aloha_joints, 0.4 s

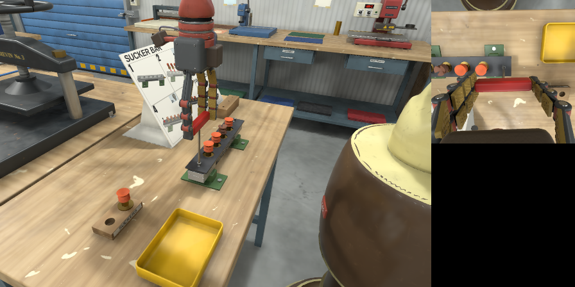R joints -7 2 31 101 -1 47 -165, 521 59 181, 0 -1 -100, 12 99 -1, 89. Torso joints 256. Camera 368 554 445, 19 -83 -53, -97 -24 2
[-0.125, 0.029, 0.548, 1.754, -0.016, 0.813, -2.882, 0.67, 0.256]

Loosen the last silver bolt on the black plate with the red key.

[-0.117, 0.025, 0.541, 1.751, 0.003, 0.832, -2.066, 0.58, 0.256]
